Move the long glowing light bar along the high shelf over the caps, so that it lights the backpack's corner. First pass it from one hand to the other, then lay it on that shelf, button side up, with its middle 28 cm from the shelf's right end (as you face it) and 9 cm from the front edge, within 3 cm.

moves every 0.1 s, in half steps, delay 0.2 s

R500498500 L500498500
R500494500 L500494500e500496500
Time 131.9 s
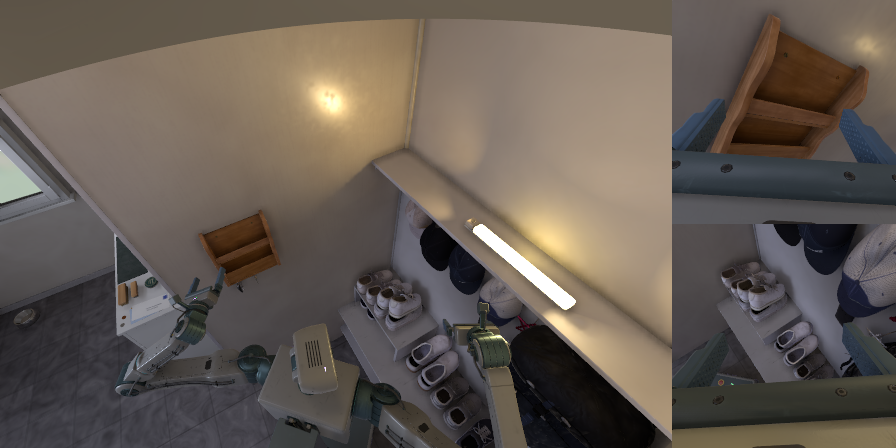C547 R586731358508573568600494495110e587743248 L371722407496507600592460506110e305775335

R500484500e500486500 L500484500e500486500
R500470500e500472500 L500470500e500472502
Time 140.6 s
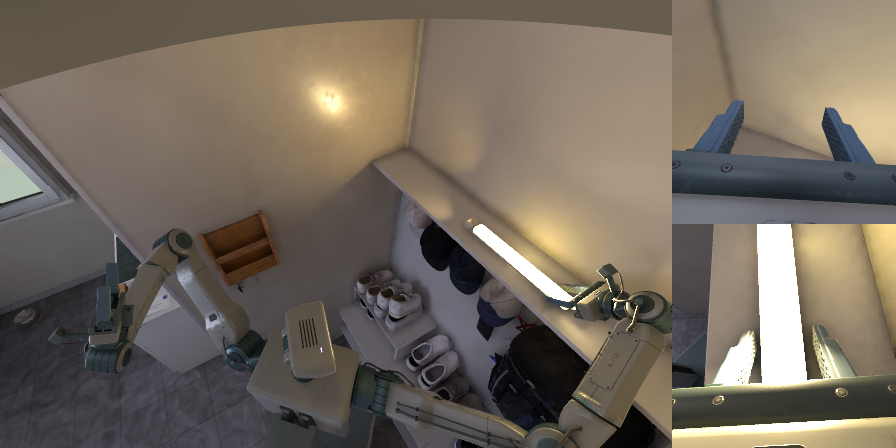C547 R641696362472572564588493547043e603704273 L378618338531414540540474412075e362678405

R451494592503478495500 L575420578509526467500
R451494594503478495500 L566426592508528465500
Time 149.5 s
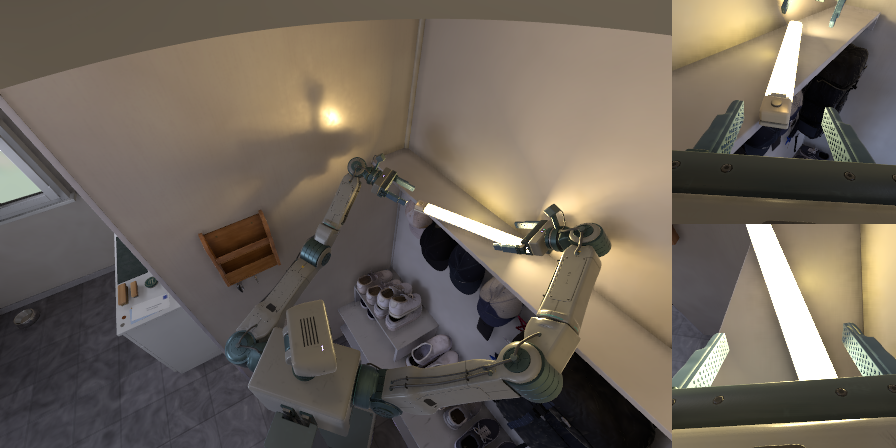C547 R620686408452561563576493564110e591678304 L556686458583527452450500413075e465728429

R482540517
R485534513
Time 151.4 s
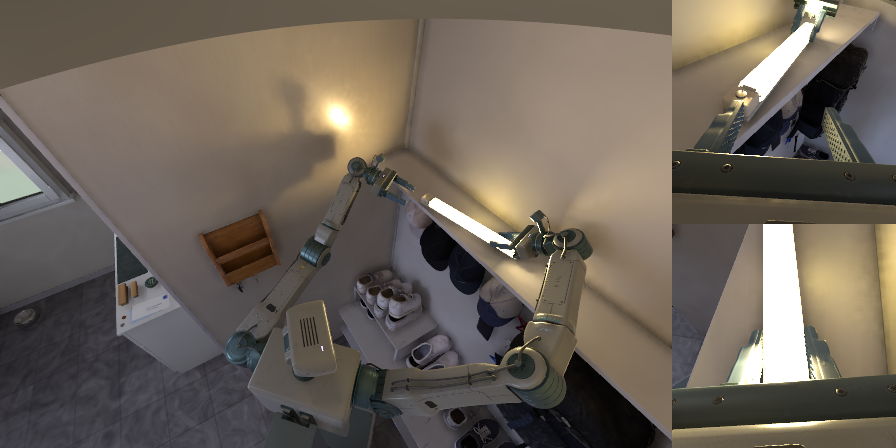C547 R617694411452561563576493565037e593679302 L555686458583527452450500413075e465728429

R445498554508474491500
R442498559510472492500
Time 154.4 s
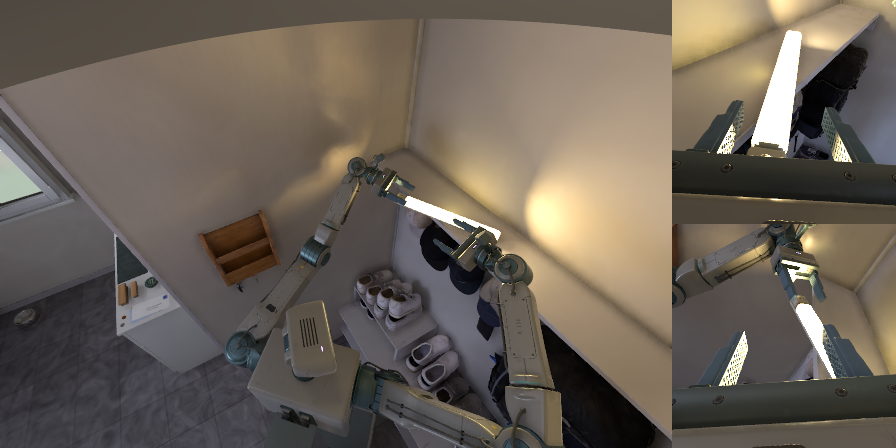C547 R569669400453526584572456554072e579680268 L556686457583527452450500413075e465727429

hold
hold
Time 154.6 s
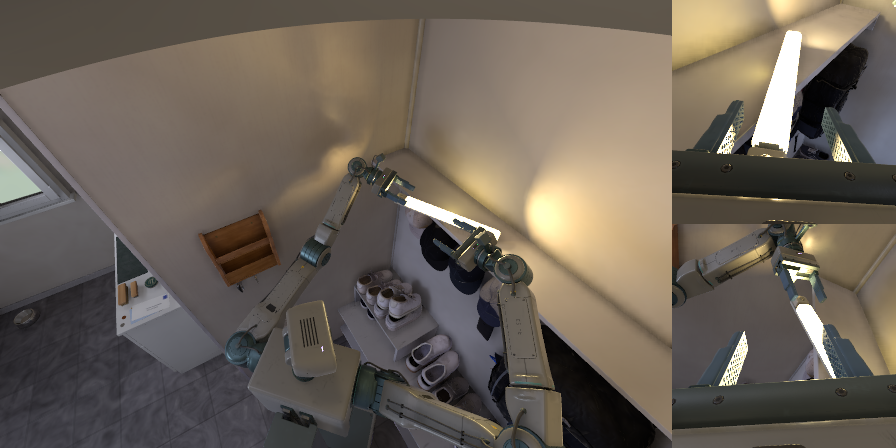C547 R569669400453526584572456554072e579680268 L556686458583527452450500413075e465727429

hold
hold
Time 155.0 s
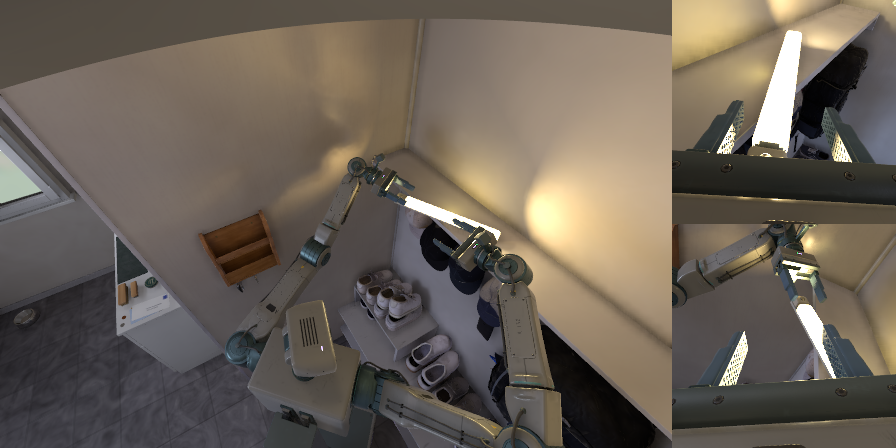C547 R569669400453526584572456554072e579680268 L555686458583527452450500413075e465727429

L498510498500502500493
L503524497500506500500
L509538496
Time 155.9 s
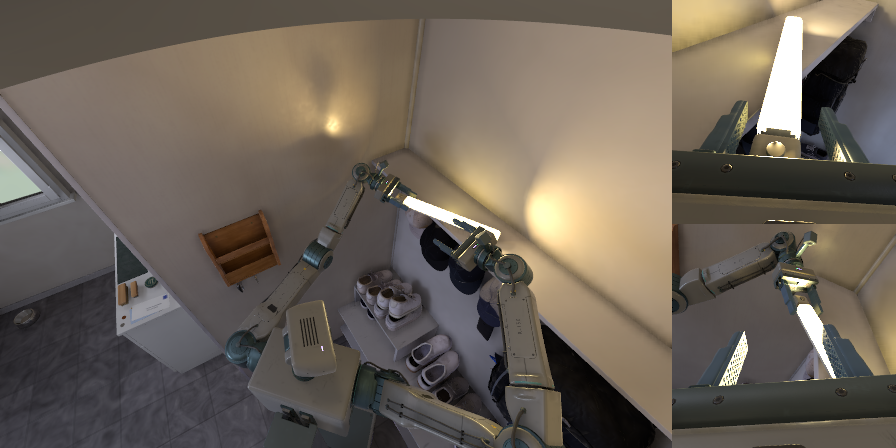C547 R569669400453526584572456554072e579680268 L559695458581527449447500415068e467732429

L493498494500500500460
L495498497500500500460
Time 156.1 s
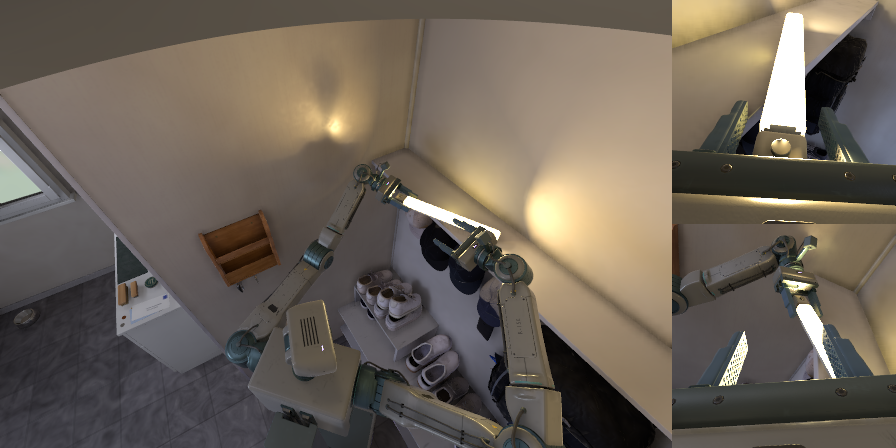C547 R569669400453526584572456554072e578680268 L559696458581527448446500416068e467733429

L497498497500500500460
hold
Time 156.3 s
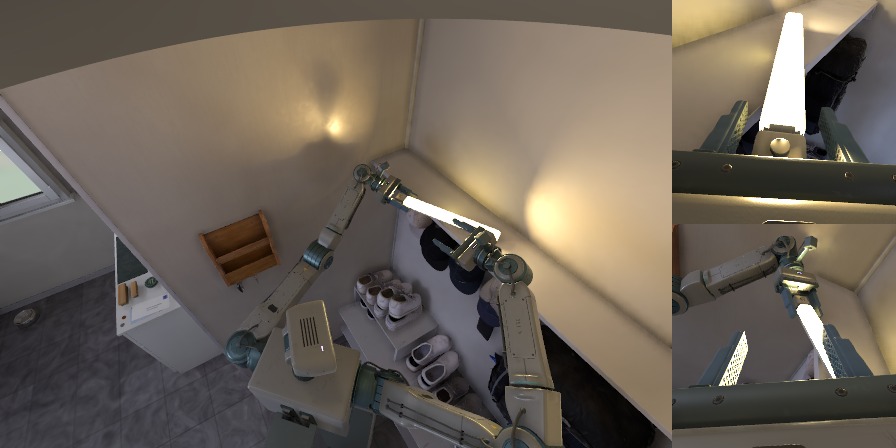C547 R569669400453526584572456554072e578680268 L559696458581527448446500416068e467733429

L497496497500500500480
hold
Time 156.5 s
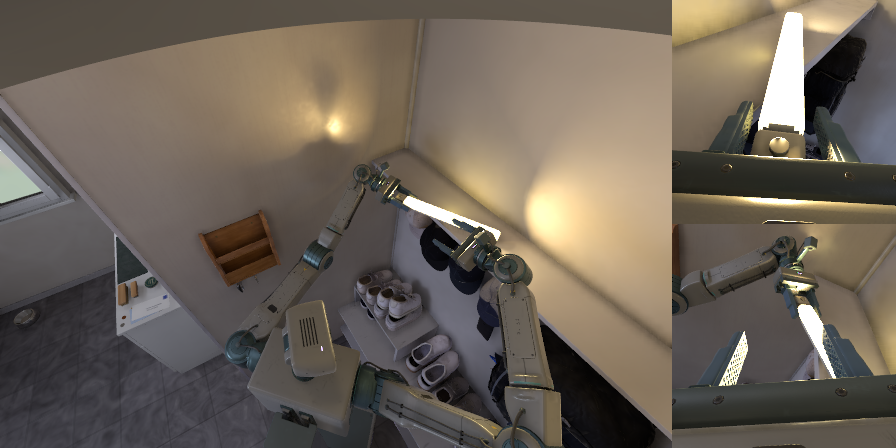C547 R568669400453526584572456554072e578680268 L559696458581527448446499416047e467733429

L493494494
L488478487502500498500
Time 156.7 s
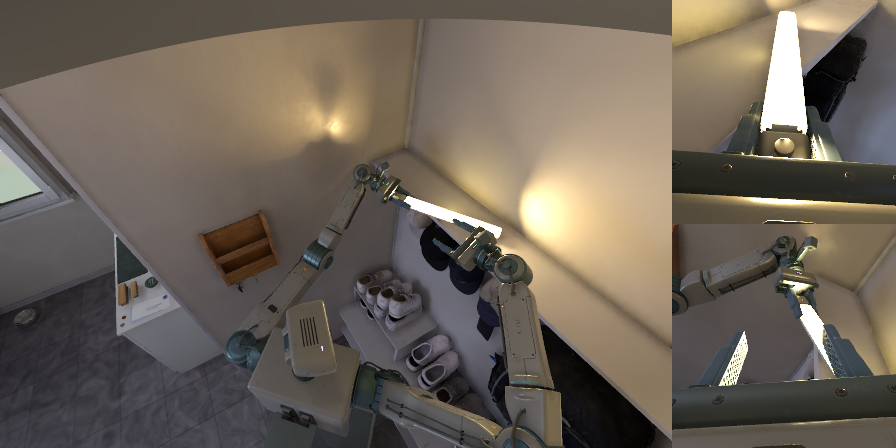C547 R569669400453526584572456554072e578680268 L559696458581527448446499416038e467732428

L482458480505502497500
L473426465512504492500
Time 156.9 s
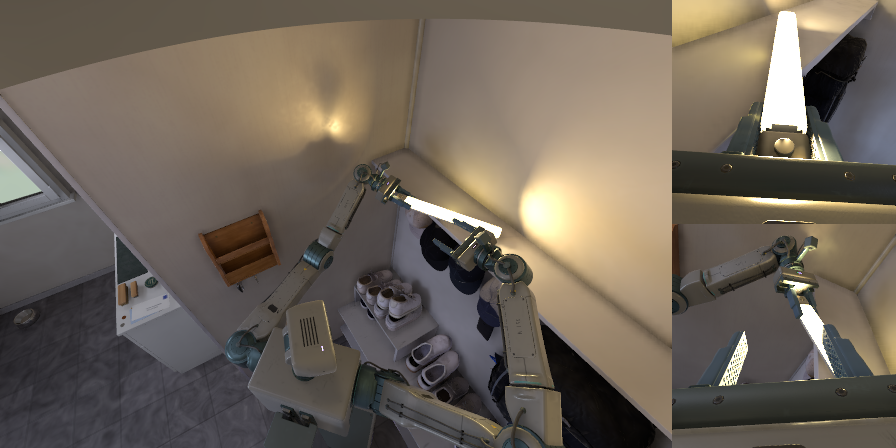C547 R569669400453526584572456554072e578680268 L559696458581528448446499416038e467732428

L465402455517506487500
L457386444524506485500
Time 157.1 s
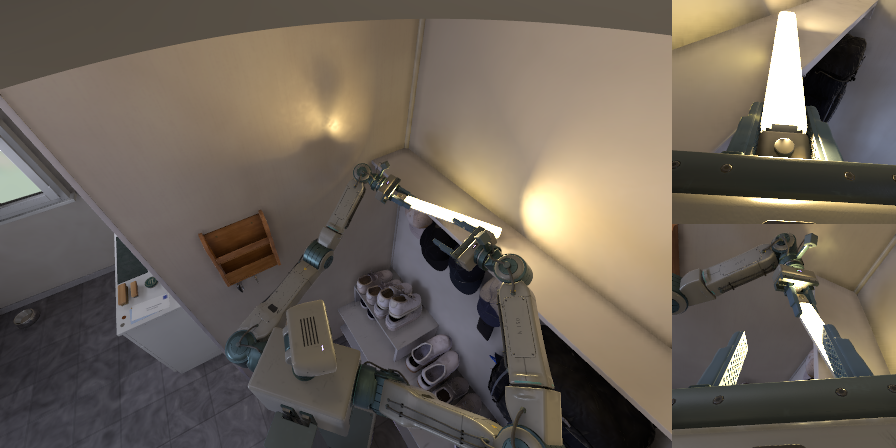C547 R569669400453526584572456554072e578680268 L558693457581528448446501416038e467730428

L454382439526508483500
L451386432532510484500
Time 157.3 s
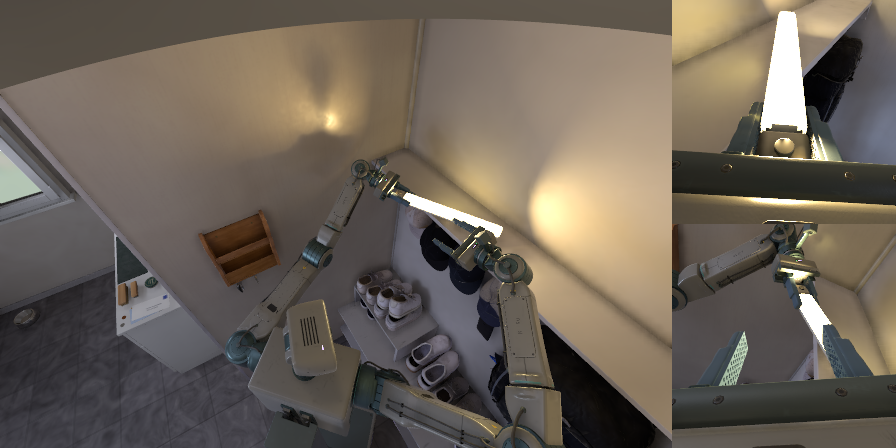C547 R569669400453526584572456554072e578680268 L557687454581529448445506417038e467728428

L451398434536510487500
L458436446540510496500
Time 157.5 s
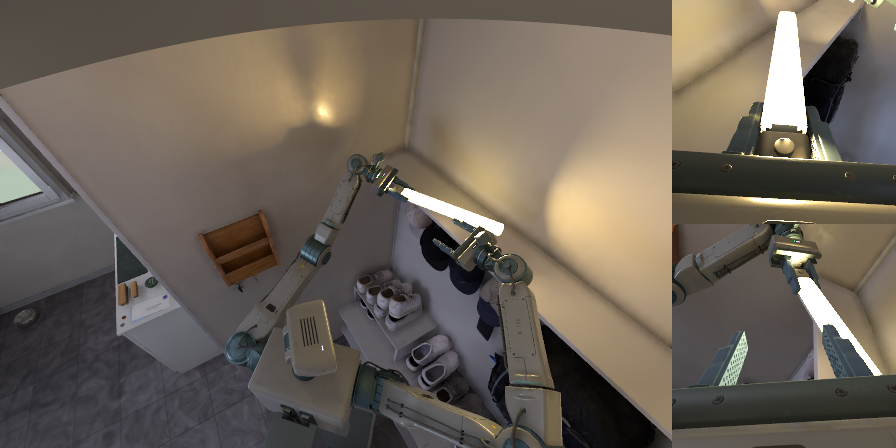C547 R569669400453526584572456554072e578680268 L553677449581529449443514419038e466723427

L469476463540508507500
L477504473540510515500
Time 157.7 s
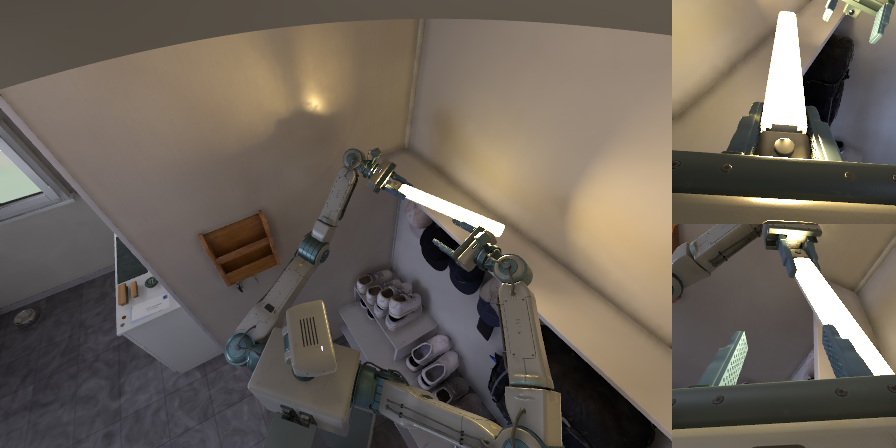C547 R569669400453526584572456554072e578680268 L548667443580533450441527424038e464715425

L479510475537510518500
L476496470533510515500
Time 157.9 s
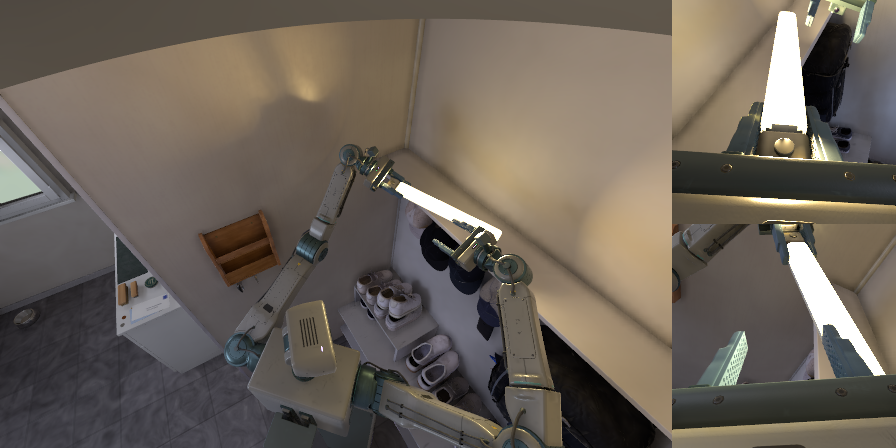C547 R568669400453526584572456554072e578680268 L547665440579539452439533428038e464713424

L473484465528510512500
L471472463523510507500
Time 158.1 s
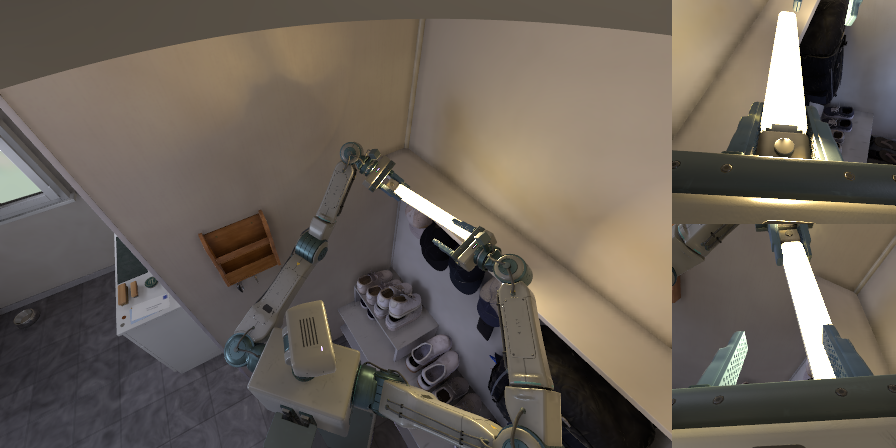C547 R569669400453526584572456554072e578680268 L545666438575549454435538434038e464709422

L473470465520508504500
L478478477512506501500
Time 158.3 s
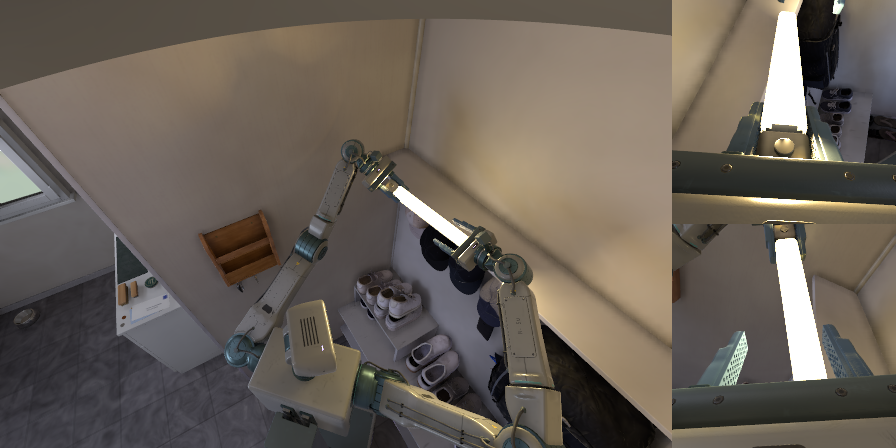C547 R569669400453526584572456554072e578680268 L543665435570558458431541441038e463703419

L486488487
hold
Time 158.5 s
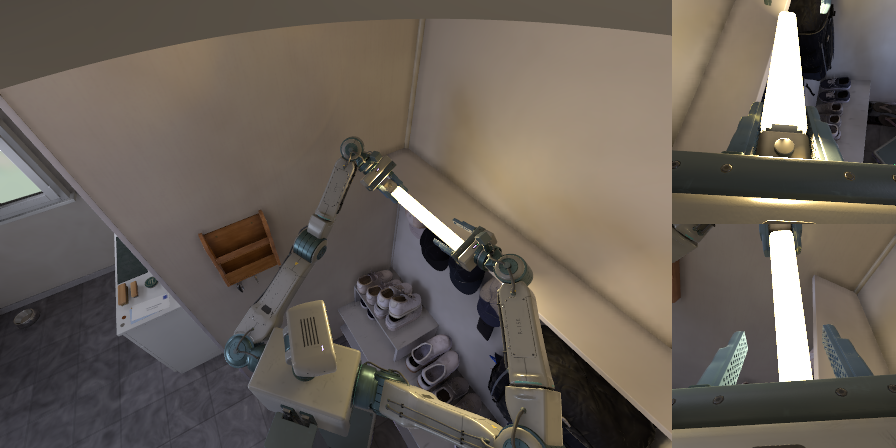C547 R569669400453526584572456554072e578680268 L542664433568560459429542444038e463702418

hold
hold
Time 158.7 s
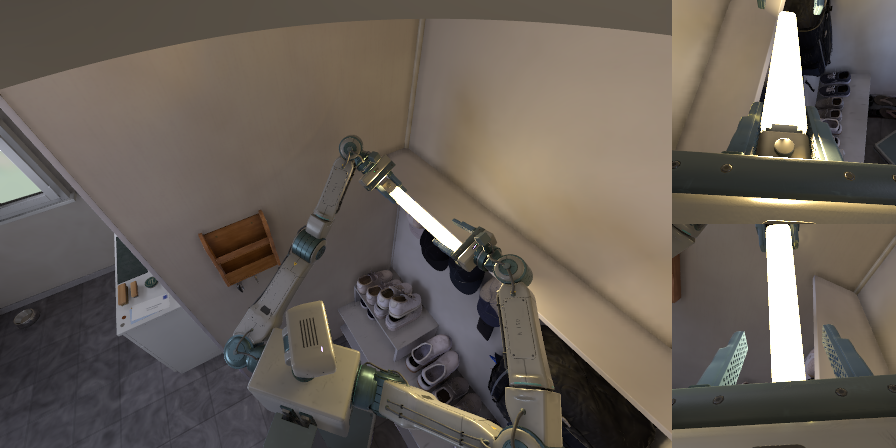C547 R568669400453526584572456554072e578680268 L540662432568562460428544446038e463701417

L497496497
hold
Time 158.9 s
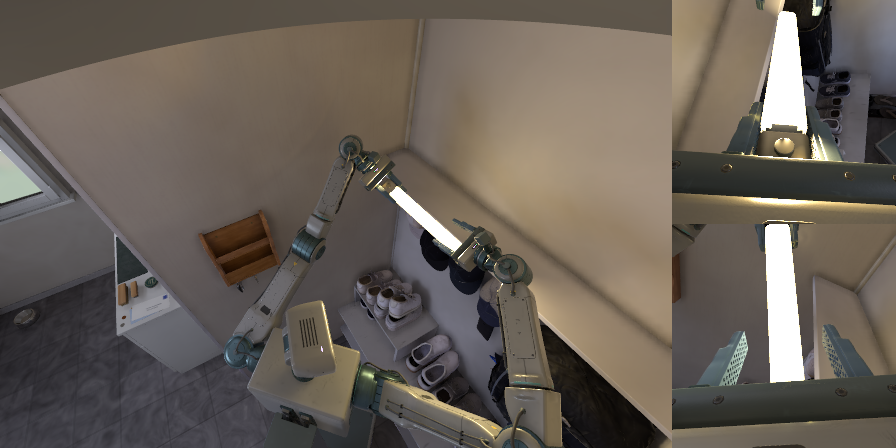C547 R569669400453526584572456554072e578680268 L540663432568562460428544446038e463701417

hold
R483502511500500500494
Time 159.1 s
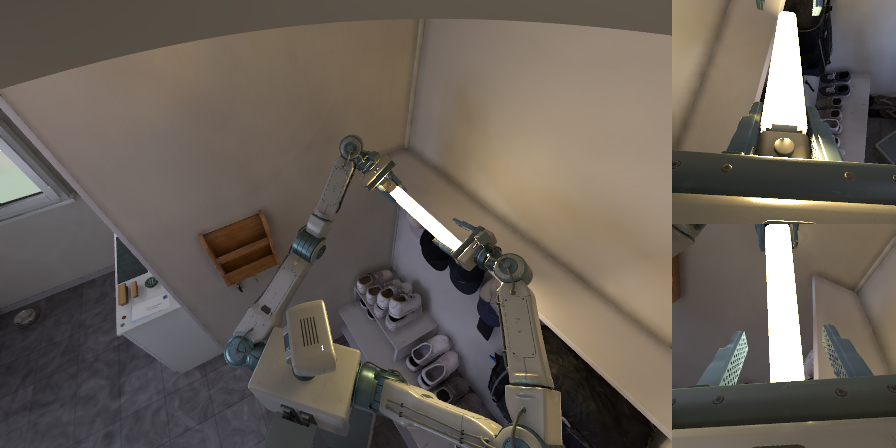C547 R569669400453526584572456554072e578680268 L541663432568562460428544446038e463701417

R476510527
R471520547498500498500
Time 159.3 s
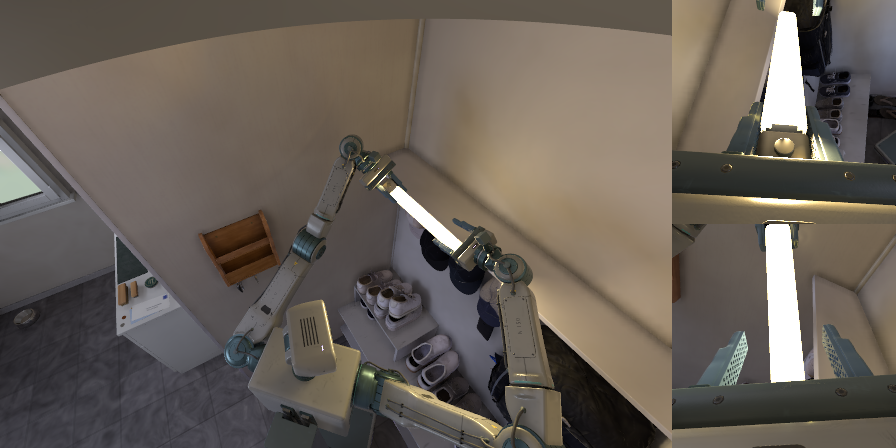C547 R569669400453526584572456554072e578680268 L541662432568562460428544446038e463701417

R474528554
R479528551
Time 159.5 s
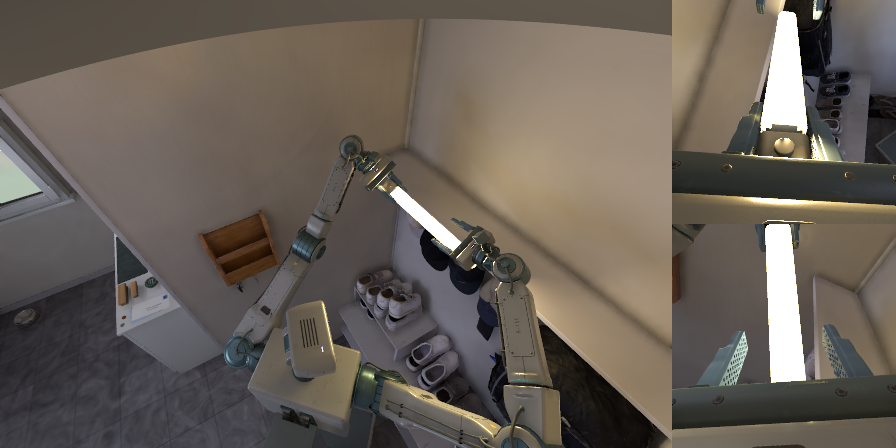C547 R567670402453526584572456554071e576676271 L541662431568562460428544446038e463701417

R484524537
R492514519500502500500
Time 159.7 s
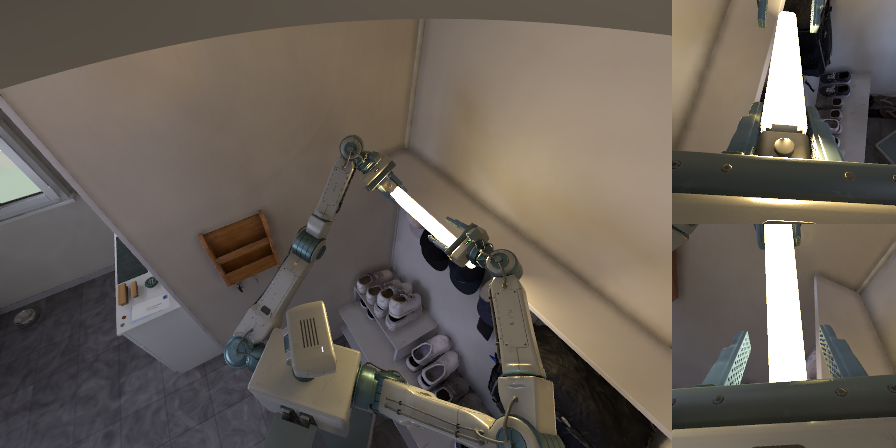C547 R565672406453527584572456554066e575675272 L541662432568562460428544446038e463701417

hold
R497498495
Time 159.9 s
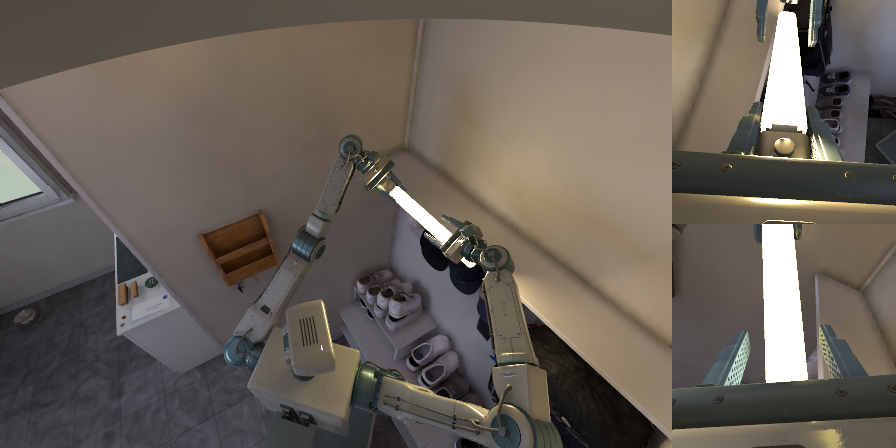C547 R564675411453527584572456554066e574673275 L540663433568562460428544446038e463701417

R495496493500500500461
hold
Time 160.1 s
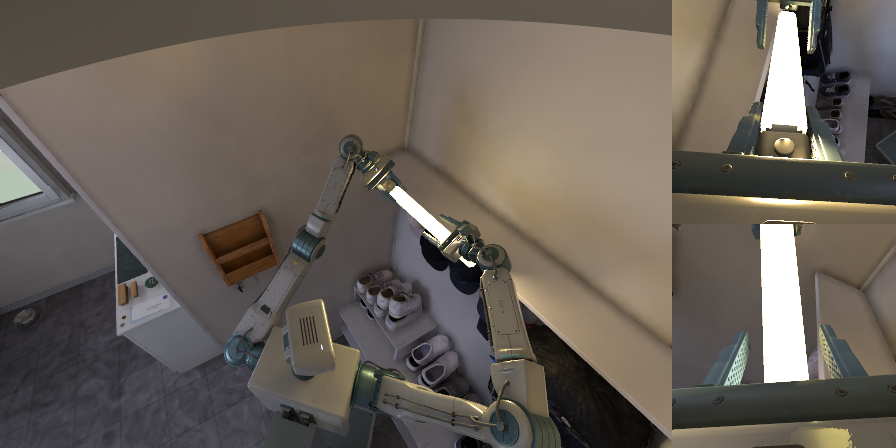C547 R564676412453527584572456554066e574672276 L541663432568562460428544446038e463701417

hold
hold
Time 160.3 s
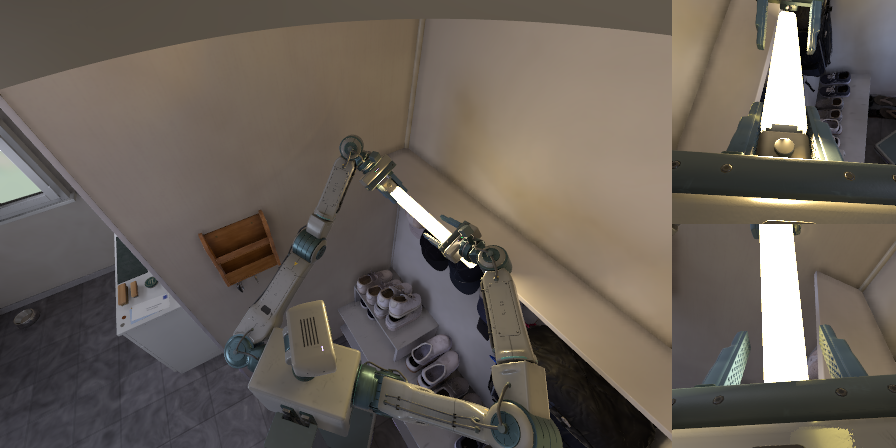C547 R564675411453527584572456554066e574672276 L541662432568562460428544446038e463701417

hold
hold
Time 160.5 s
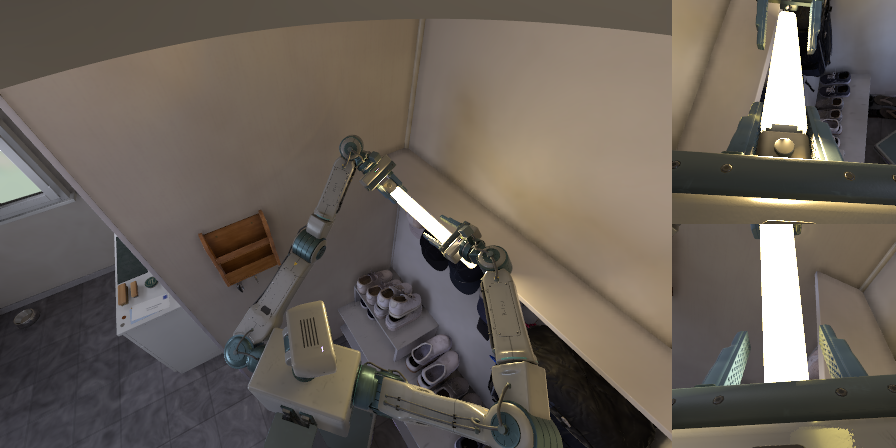C547 R564675411453527584572456554060e574672276 L541662432568562460428544446038e463701417

hold
R497496495
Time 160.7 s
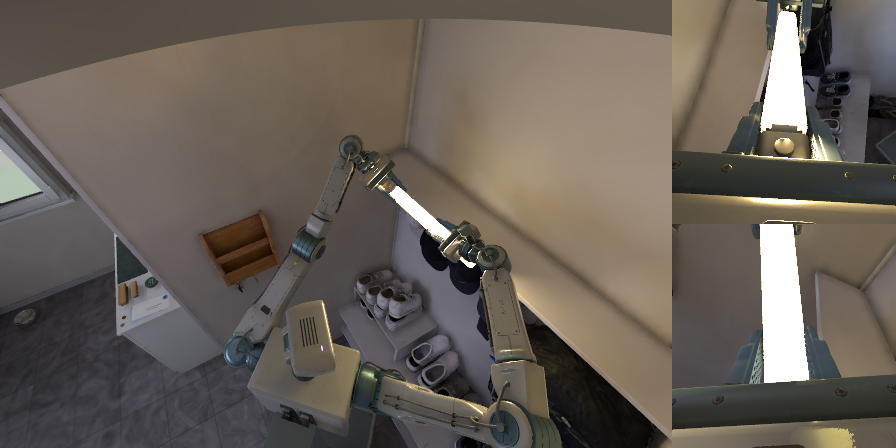C547 R564676412453527584572456554037e574672276 L541663432568562460428544446038e463701417

hold
hold
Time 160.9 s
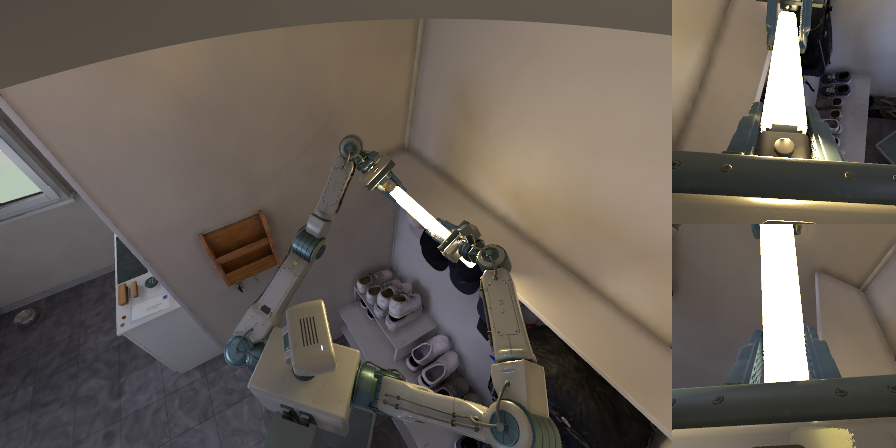C547 R564676412453527584572456554037e574672276 L541663432568562460428544446038e463701417

hold
hold
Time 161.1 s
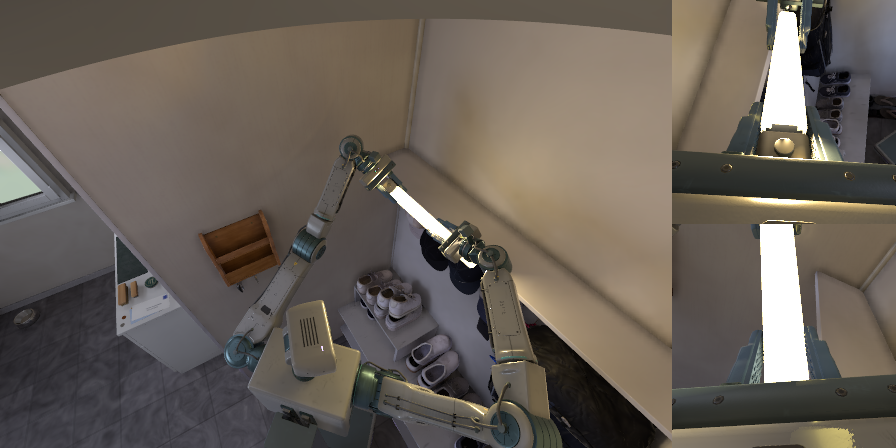C547 R564675411453527584572456554037e574672276 L541662432568562460428544446038e463701417

hold
hold
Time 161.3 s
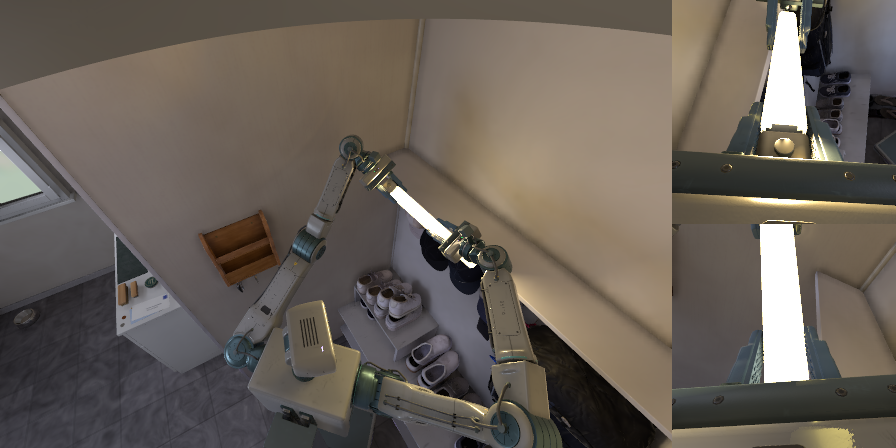C547 R564675411453527584572456554037e574672276 L541662432568562460428544446038e463701417

R494496499
hold
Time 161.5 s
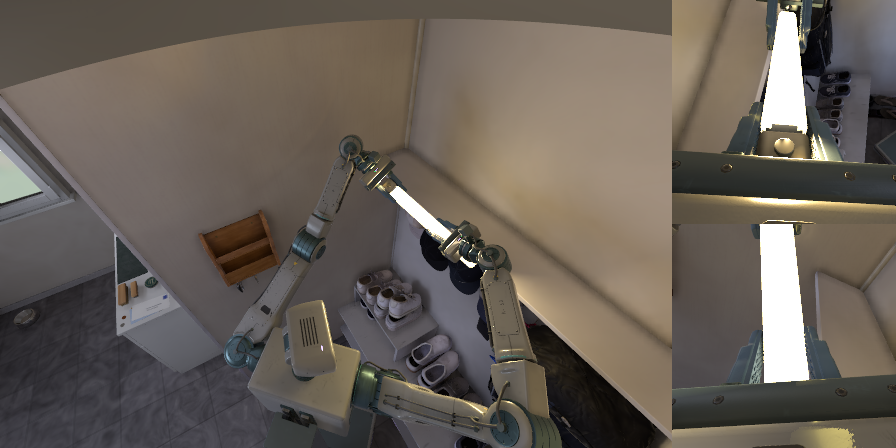C547 R564676412453527584572456554037e574672276 L541662432568562460428544446038e463701417

hold
hold
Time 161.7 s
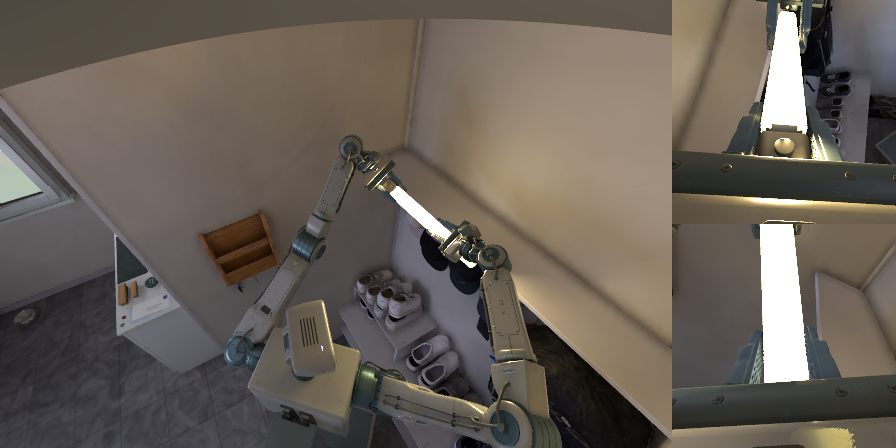C547 R564675412453527584572456554037e574672276 L541662432568562460428544446038e463701417

L495498497500500500540
L497498497500500500540
L497498495500500500540
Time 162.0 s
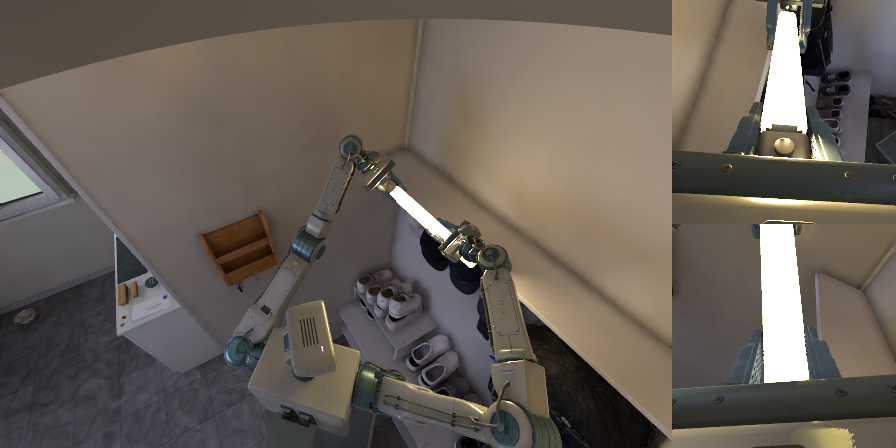C547 R564675412453527584572456554037e574672276 L541662432568562460428544446038e463700417

L497498495500500500540
L497498495500500500540
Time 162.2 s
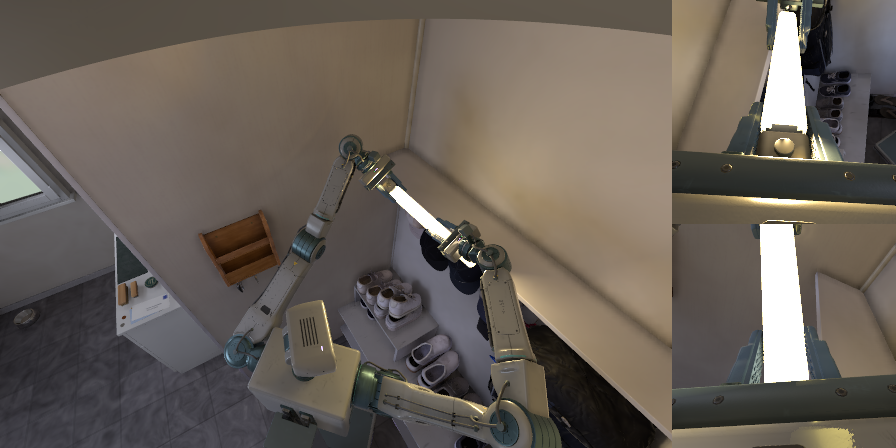C547 R564675412453527584572456554037e574672277 L540662432568562460428544446038e463700417

L495498497500500500521
hold
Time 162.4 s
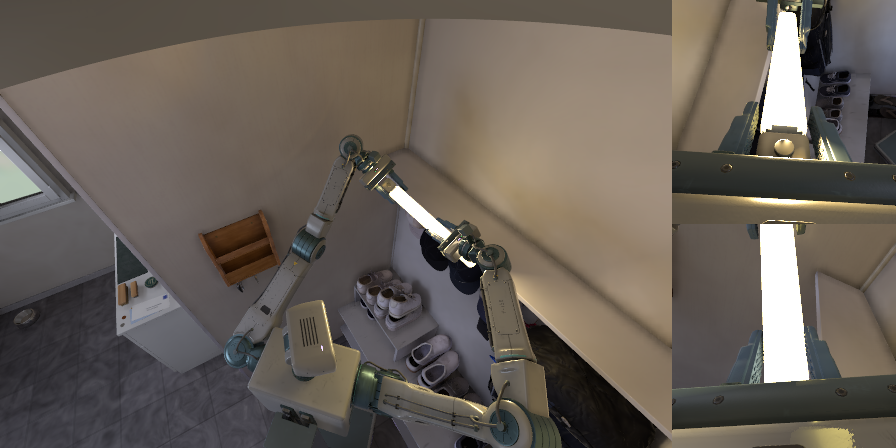C547 R564676412453527584572456554037e574672277 L541662432568562460428544446059e463700417

hold
R499498496
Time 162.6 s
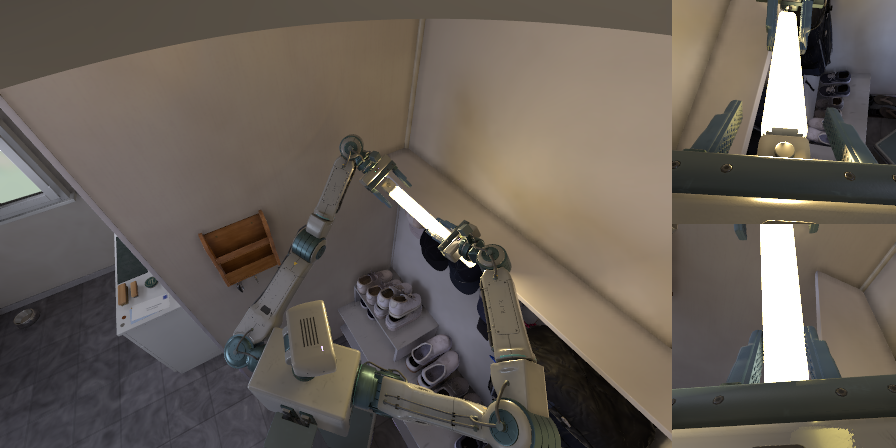C547 R564676412453527584572456554037e573671277 L541662432567562460428544446078e463700417

R511502480500498500500
R525506460498498500500
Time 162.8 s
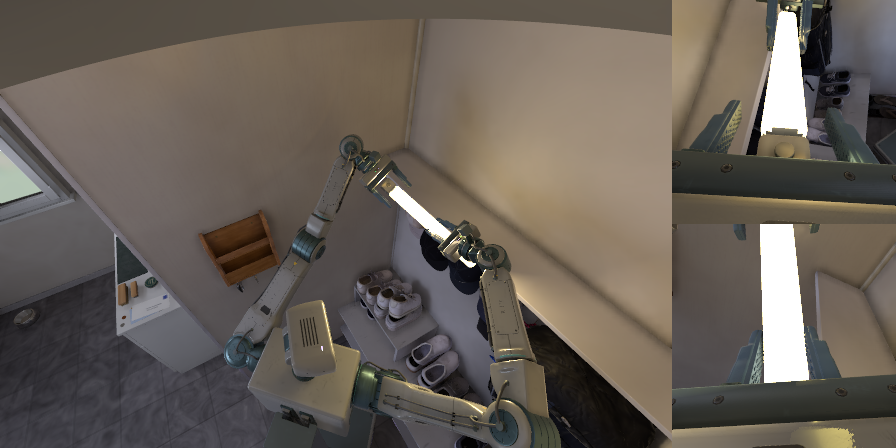C547 R564676412453527584572456554037e573671277 L541662432567562460428544446080e463700417

R551508435494496499500
R573506418490494498500
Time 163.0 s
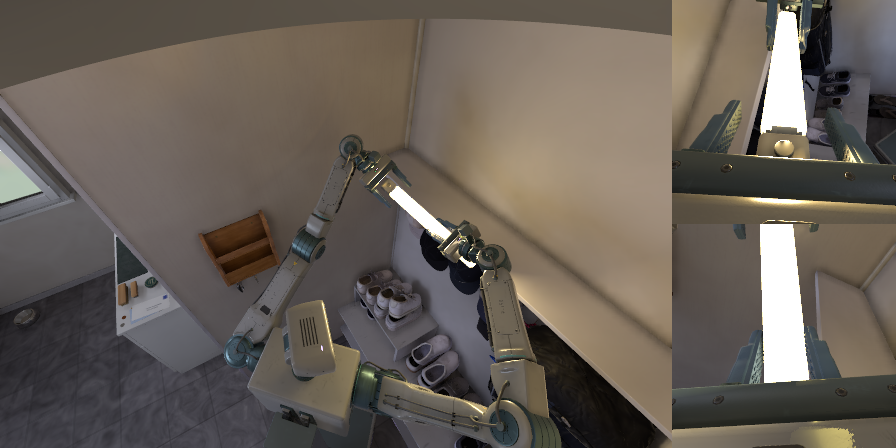C547 R565676411453528584572456554037e576674275 L540662432567562460428544446080e463700417

R590500405485494495500
R595496402478498495500
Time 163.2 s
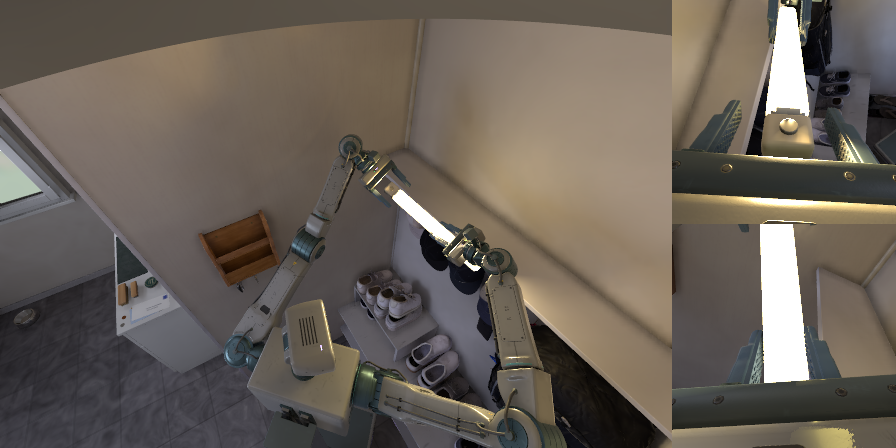C547 R569677406452529583571457556037e583682271 L540662432568562460428544446080e463700417

R595492402477502495500
R592492405474508496500
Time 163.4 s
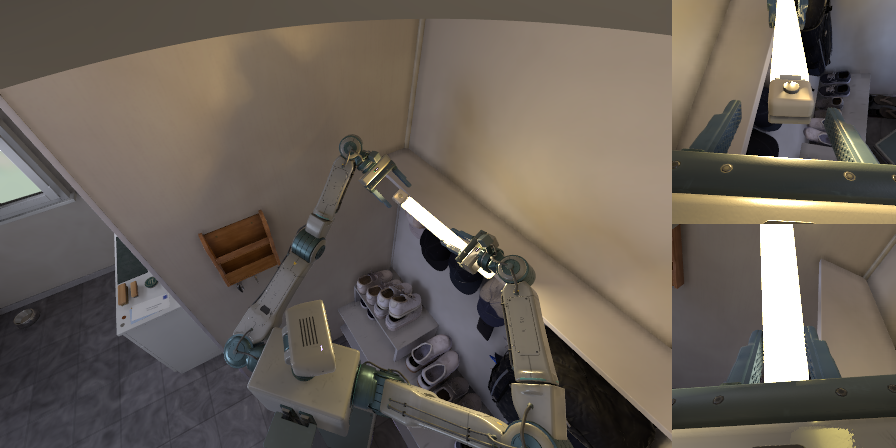C547 R575677400451532581570458558037e586686269 L541662432567562460428544446080e463700417

R592492405474510496500
R596494406474514498500
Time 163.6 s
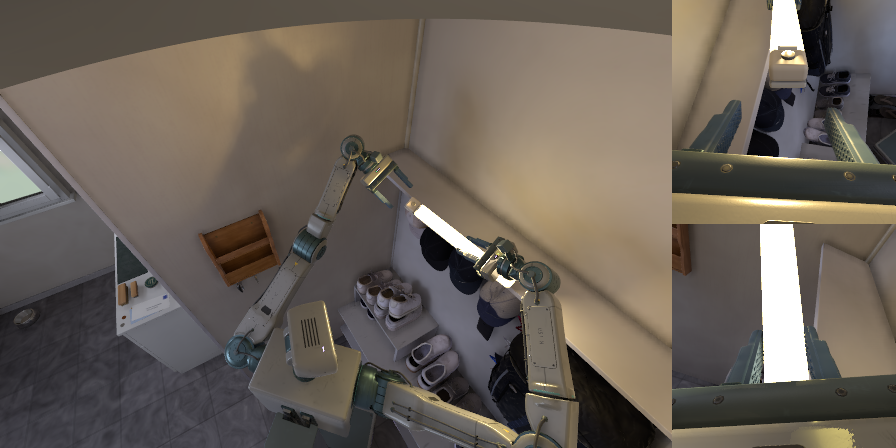C547 R584677391451538579569461561037e590691267 L542662432567562460428543446080e463700417

R604496408476516499500
R611500414479516502500
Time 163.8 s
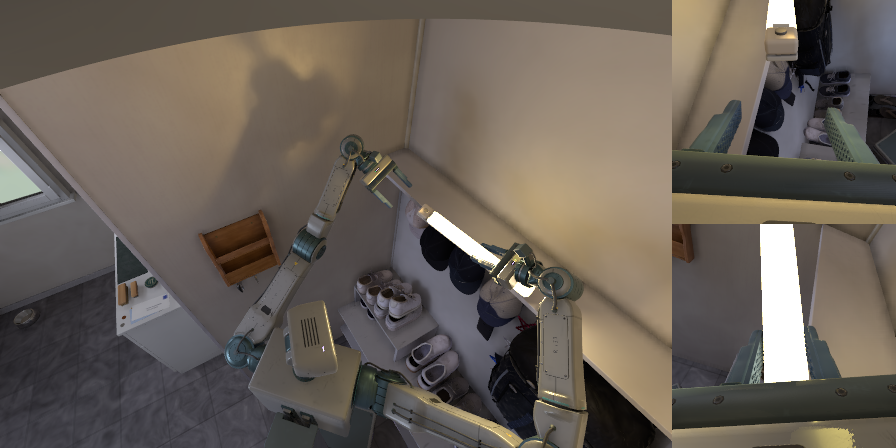C547 R592677384454544577570465562037e592695266 L541662432567562460428544446080e463700417

R617502421483518502500
R619506432487518503500
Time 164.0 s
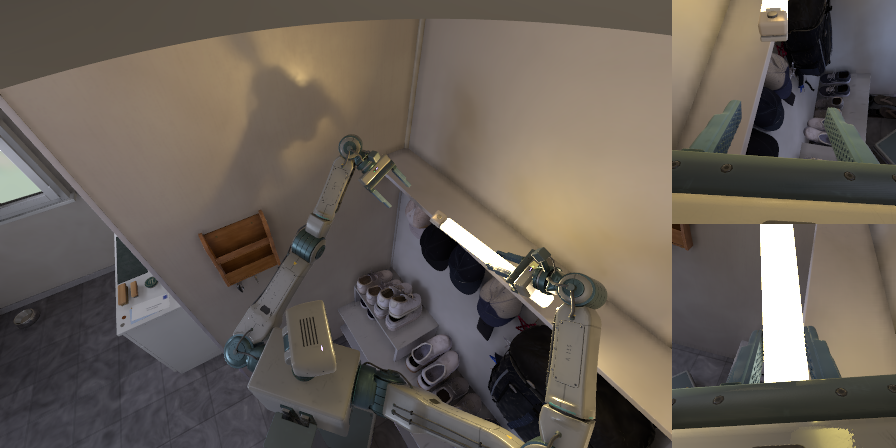C547 R601676376457550575573469561037e594698265 L540662432568562460428544446080e463700417

R621508442489518504500
R622512449489516502500
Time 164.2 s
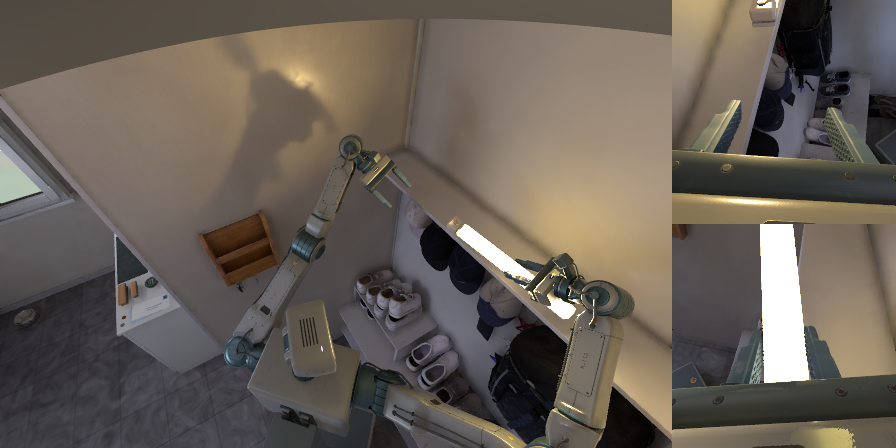C547 R613677368461554575577474558037e596702265 L541662432567562460428544446080e463700417

R620512448487516501500
R617514441485516501500
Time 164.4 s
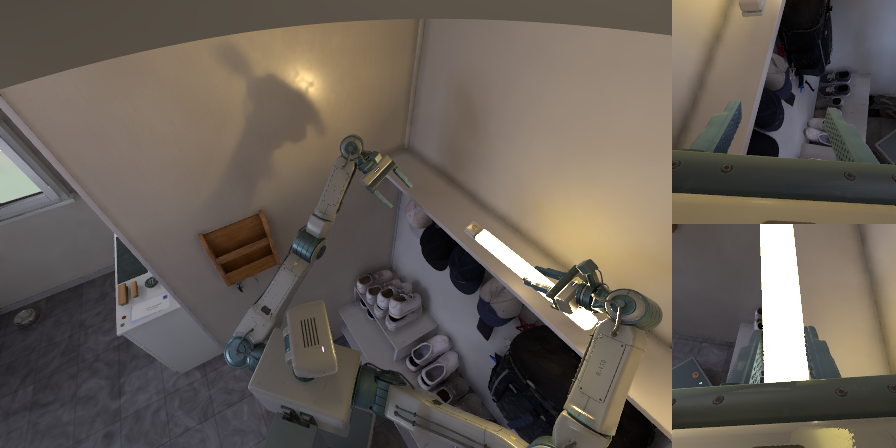C547 R622678364464556575579476556037e597702266 L541662432567562460428544446080e463700417

R612514428481516502500
R604516418479514502500
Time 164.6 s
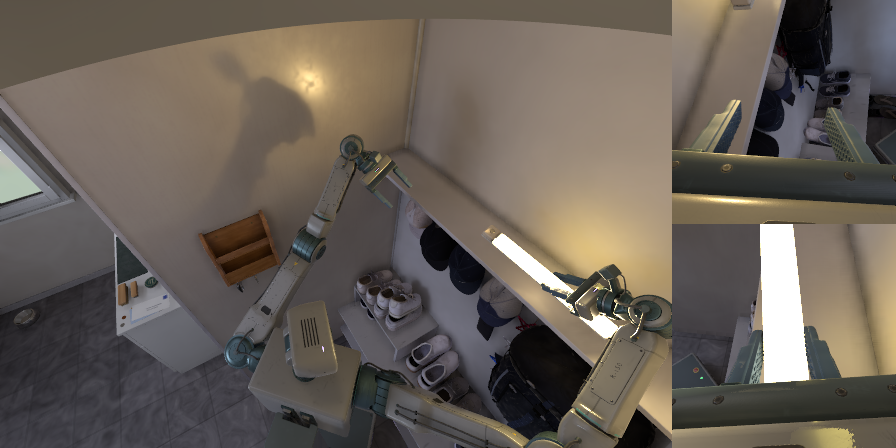C547 R632679360467558575582478553037e599702268 L541662432567562460428544446080e463700417

R587524412479512502500
R565536418483510502500
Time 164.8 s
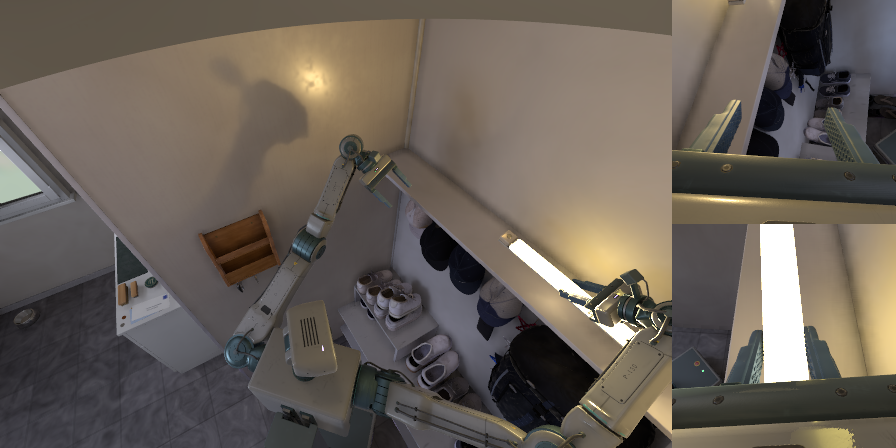C547 R645682354470562572585483550037e600700273 L541662432568562460428544446080e463700417

R541546435487506501500
R520552455
